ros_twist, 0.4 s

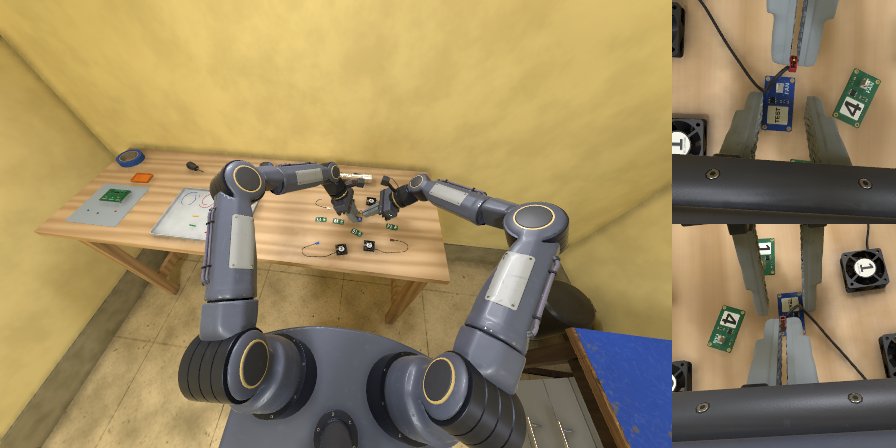R 599 -37 53, 4 70 -71, 100 -5 0, 4. L 603 8 25, -2 -48 -88, -100 5 0, 32. Camera 49 9 708, 59 8 -80, 13 -99 0

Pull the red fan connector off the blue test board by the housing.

right_twist: {linear: {x: -0.112, y: -0.058, z: 0.060}, angular: {x: -0.30, y: 0.04, z: -0.42}}
right_gripper: {position: 0.000}
left_twist: {linear: {x: -0.064, y: -0.013, z: 0.029}, angular: {x: 0.48, y: -0.11, z: -0.36}}
left_gripper: {position: 0.032}
